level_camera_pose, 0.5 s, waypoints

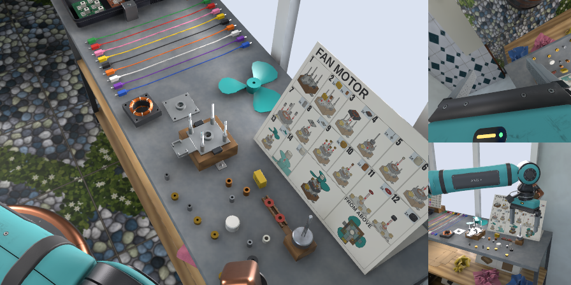R -81 592 83, 0 100 0, -22 0 97, 110. Camera 926, 0 81 58, 100 0 0
R480648271500600500478500597110

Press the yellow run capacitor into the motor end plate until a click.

R490658293500600500505500600032
